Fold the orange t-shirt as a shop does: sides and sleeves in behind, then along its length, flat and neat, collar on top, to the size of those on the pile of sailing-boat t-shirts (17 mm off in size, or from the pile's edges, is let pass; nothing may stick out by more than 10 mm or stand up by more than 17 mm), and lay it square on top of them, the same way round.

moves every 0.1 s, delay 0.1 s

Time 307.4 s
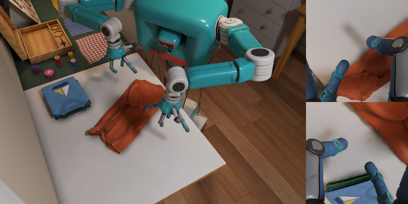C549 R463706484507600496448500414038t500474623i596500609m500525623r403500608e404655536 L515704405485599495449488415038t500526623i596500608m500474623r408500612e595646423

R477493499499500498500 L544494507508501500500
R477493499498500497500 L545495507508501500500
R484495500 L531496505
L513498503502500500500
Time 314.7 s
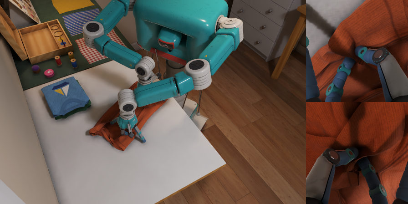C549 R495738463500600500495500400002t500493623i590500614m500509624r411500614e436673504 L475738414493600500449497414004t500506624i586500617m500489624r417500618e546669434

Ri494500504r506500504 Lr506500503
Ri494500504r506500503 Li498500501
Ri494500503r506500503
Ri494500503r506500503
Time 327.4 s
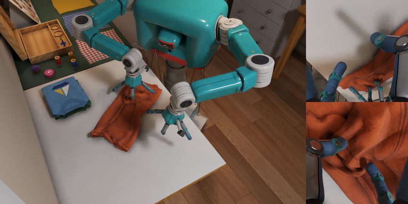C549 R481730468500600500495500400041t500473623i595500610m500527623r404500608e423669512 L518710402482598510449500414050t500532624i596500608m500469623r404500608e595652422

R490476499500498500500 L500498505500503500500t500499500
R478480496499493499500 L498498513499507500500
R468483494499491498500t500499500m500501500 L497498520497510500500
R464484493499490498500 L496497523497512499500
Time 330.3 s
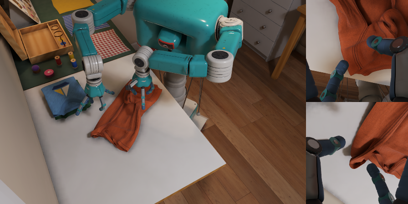C549 R442716433492599488575498434046t500471623i595500609m500530623r403500608e426662510 L488716454494600504401494491040t500526623i596500608m500473623r404500608e559652428

R501511470496489505500 L472512531498511499500t500495498i499500501m500507498r501500501
R501510473496489505500 L474511528498510499500t500499500i499500500m500501500r499500500
R501506483497493503500 L484506517499506499500
L495501507i501500499
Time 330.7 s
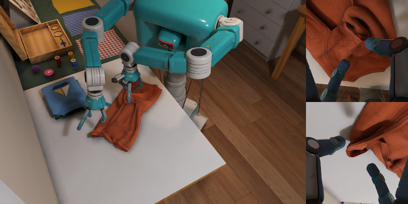C549 R442722420488597481585500447046t500471623i595500609m500530623r403500608e438666502 L476722466497600502400497508033t500523622i596500609m500477622r404500608e543656437

R501498500 Li502500498
L501498501500500501500i502500498
Li503500497
Rt500501500i501500499m500499500 L500499501500499500500i502500498
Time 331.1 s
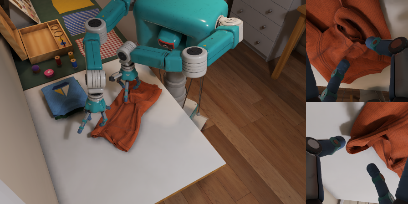C549 R442722418488597479586500449046t500471623i595500609m500530623r403500608e440667502 L474722468497600502401497510036t500525623i594500611m500475623r405500609e541657438

R500500501t500505499i500500499m500494499r502500502 L500501505500493500500i502500498
R500502501t500502500i501500499m500498500r501500500 L500502509500487500500e495497504
R500502501t500504499i501500499m500495499r501500501 L500503511500484500500
R501502501501500500500t500499500i503500498m500501500r499500499 L500503512501484500500i502500498
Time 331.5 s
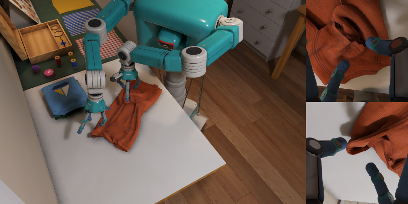C549 R442723418488597479586500449040t500474623i594500611m500527623r404500609e440667502 L474723470497600501400497500036t500525623i592500612m500475623r405500609e540656439

R501503501t500503499i502500498m500495499r500500501 L500504512501483499500
R500502501501500499500t500499501i502500498m500501501r499500500 L500503511501483499500t500501500i504500496m500499500
R499502501t500503499i500500499m500496499r501500501 L500503511500483500500
R500502501t500501501i501500499m500500501r500500499 L500503511500484500500
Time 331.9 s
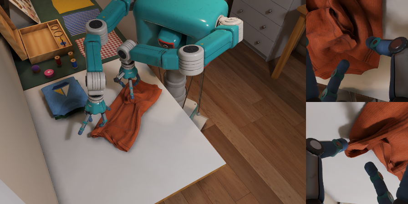C549 R442725418488597481586500449036t500475622i595500609m500524622r404500609e441668501 L474725474497600502403498475036t500525623i591500613m500475623r405500609e538656441

R500502501t500502499m500496499r501500500 L500503511500483500500
R500502501501500500500t500501501m500499501r499500499 L499503511501483500500
R500503501t500502499i500500501m500496499r499500500 L499503512501484500500
R501502500t500502501i501500500m500499501r499500499 L500503512501484499500
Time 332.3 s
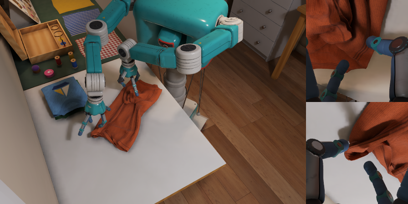C549 R442726419489598481586500449033t500476622i596500608m500523622r405500609e441669501 L474727479497600502413498451038t500526623i592500612m500474623r405500609e536656443

R500502501501500499500t500502499i499500501m500496499r501500501 L500503511500483499500
R500502501t500502501i499500500m500500501r501500501 L500503511500483500500t500501500m500499500
R500502501t500502499i499500500m500496499 L500503511500484500500
R500502501t500502501i501500499m500500501r498500498 L500503511501484500500
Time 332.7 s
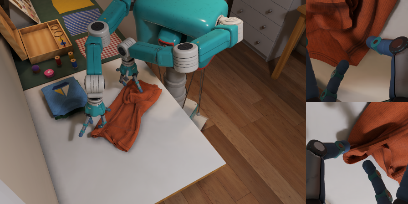C549 R442728419490598483586500449028t500479623i596500609m500520623r406500611e443670500 L473729484497600501427499431038t500526623i592500612m500474623r405500609e533657445

R500502501t500502499i501500500m500496499 L499503511501483500500
R500502501501500500500t500500501i501500500m500501501 L500503511500484500500
Rr498500498 L500501507500490500500
R501499500r497500497
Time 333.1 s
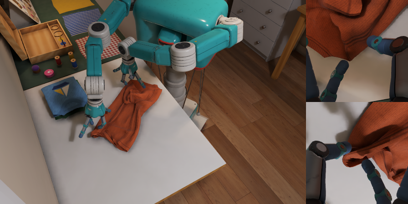C549 R441730419490598483586500449024t500481623i597500608m500518623r406500611e443671500 L473731488497600502446499416040t500526623i592500612m500474623r405500609e531657448

hold
hold
R499505500r498500498 L499510500
R499511499 L497520499
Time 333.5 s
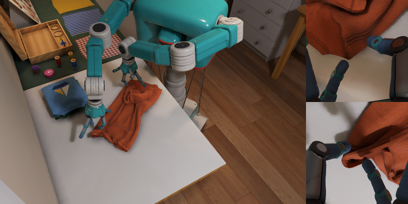C549 R442730419490598484586500449027t500480624i596500609m500520623r406500610e444671500 L473731489497600502449500414040t500526623i592500612m500474623r405500609e531657448

R500511499 L498517499
R500506500 L499507499
R500503501r498500498 L501504501
R501503501 L501503501
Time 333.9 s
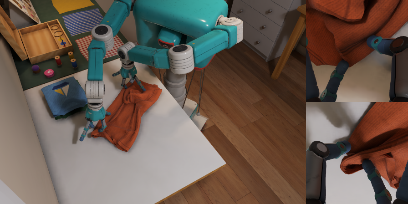C549 R441735418490598484586500449027t500480624i596500609m500520623r407500611e447674499 L472738488497600502449500414040t500526623i592500612m500473623r405500609e530662448

L500502501
Rr498500498
hold
hold
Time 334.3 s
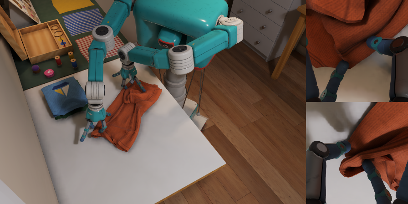C549 R441736418490598484586500449027t500480624i596500609m500520623r408500612e447674499 L472739488496600502449500414039t500526623i592500612m500474623r405500609e530662449

Rr496500496 Lt500501500
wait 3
Rt500506500m500494500 Lt500496500m500504500r499500499
hold
Rt500506500 Lm500504500
Rt500506499m500494499 Lt500496500m500504500
Rt500506500m500494500 L501500501m500504500
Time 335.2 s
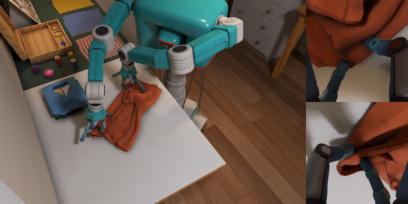C549 R441736418490598484586500449018t500485624i596500609m500516624r408500612e447674499 L472739488496600502449500414033t500523623i592500612m500477623r405500610e530662449

Rt500506500m500494500 Lt500496500m500504500
Rt500505500m500495500 Lt500496500m500504500
Rt500506499m500494499 Lm500504500
Rt500506499m500494499 Lt500496500m500504500
